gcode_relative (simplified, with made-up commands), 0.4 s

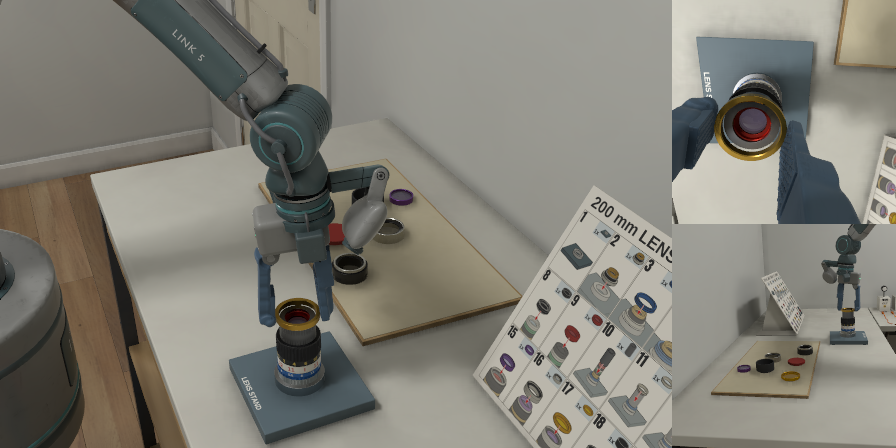R 464 -299 138, 10 -2 -99, 96 -25 10, 55. Base. Camera 172 -1038 757, 33 78 -53, 92 -40 0

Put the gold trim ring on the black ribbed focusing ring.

G91 G1 X-0.4 Y-0.2 Z-9.7 A0.0 B0.0 C0.0 S41.3
